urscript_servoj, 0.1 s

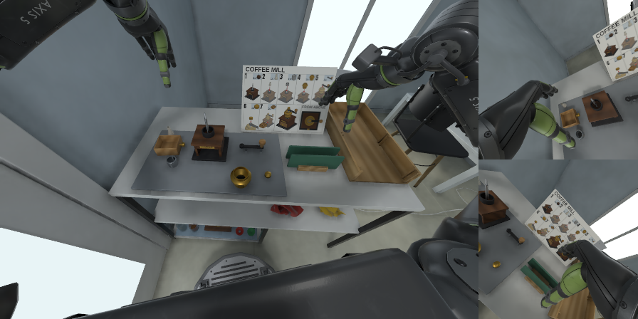R joints 64 74 -29 123 -103 97 -140, 410 -333 301, 1 0 -100, 100 0 1, 96, tips 15 -12 123, 21 106 124, 4 106 125, -13 107 122, -28 104 102. L joints 110 25 -78 84 -106 92 -123, 556 89 380, 0 0 -100, -100 0 0, 96, tips 15 12 123, 21 -106 124, 4 -106 125, -13 -107 122, -28 -104 102. Torso joints 357. Base. Camera 94 -13 560, 62 -11 -78, -18 -98 0
servoj([1.1249, 1.2843, -0.5116, 2.1482, -1.7977, 1.6926, -2.4429]) # right
rq_move(0) # right
set_thumb([0.015, -0.012, 0.123]) # right
set_index([0.021, 0.106, 0.124]) # right
set_middle([0.004, 0.106, 0.125]) # right
set_ring([-0.013, 0.107, 0.122]) # right
set_little([-0.028, 0.104, 0.102]) # right
servoj([1.9250, 0.4436, -1.3660, 1.4655, -1.8434, 1.6144, -2.1512]) # left
rq_move(0) # left
set_thumb([0.015, 0.012, 0.123]) # left
set_index([0.021, -0.106, 0.124]) # left
set_middle([0.004, -0.106, 0.125]) # left
set_ring([-0.013, -0.107, 0.122]) # left
set_little([-0.028, -0.104, 0.102]) # left
set_torso([0.357])
set_base([0.000, 0.000, 0.0000])

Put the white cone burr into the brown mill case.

servoj([1.1161, 1.2817, -0.5173, 2.1279, -1.8045, 1.6816, -2.4586]) # right
servoj([1.9198, 0.4248, -1.3717, 1.4401, -1.8474, 1.6081, -2.1589]) # left
set_base([-0.001, 0.001, 0.0003])
